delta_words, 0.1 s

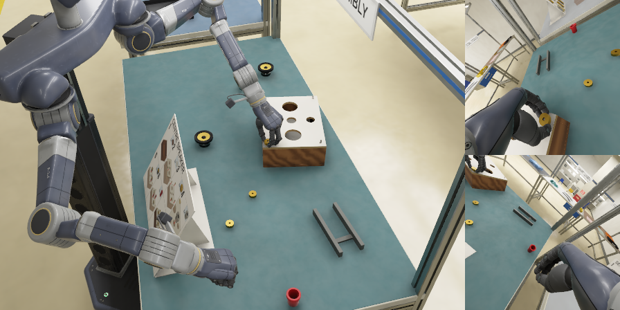R -80 951 574, 0 100 0, 94 0 34, 0, tips 15 43 124, 24 50 125, 6 51 125, -10 41 60, -21 41 55. L 66 1078 1190, 0 100 0, -69 0 72, 18, tips 15 -30 124, 24 -63 126, 5 -63 126, -10 -42 56, -22 -41 51. Base. Camera 2012, -4 69 72, 100 5 0

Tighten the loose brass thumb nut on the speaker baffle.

R right 0t500503499i498497499m500498499r500500500l500500500 L right 1 down 1 away 1 cw 9 close 15t500485495i499509497m500509496r499499500l500500500 B500500500
